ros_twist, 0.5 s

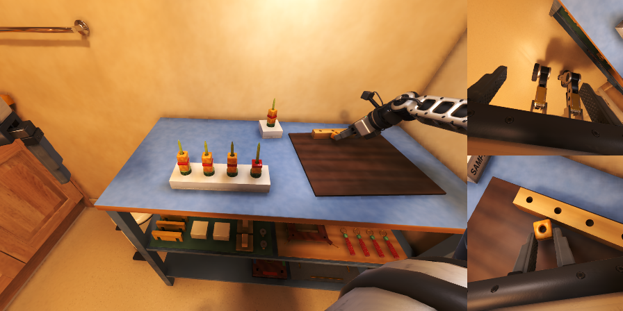R 442 -643 867, 60 10 -79, 18 -98 0, 25. L 397 169 1054, 0 0 -100, 0 -100 0, 110. Camera 116 -38 1251, 68 -34 -65, -44 -90 0

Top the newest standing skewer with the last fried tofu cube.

right_twist: {linear: {x: -0.015, y: 0.173, z: 0.121}, angular: {x: 0.00, y: -0.01, z: -0.31}}
right_gripper: {position: 0.024}
left_twist: {linear: {x: 0.000, y: 0.000, z: 0.000}, angular: {x: 0.00, y: 0.00, z: 0.00}}
left_gripper: {position: 0.110}
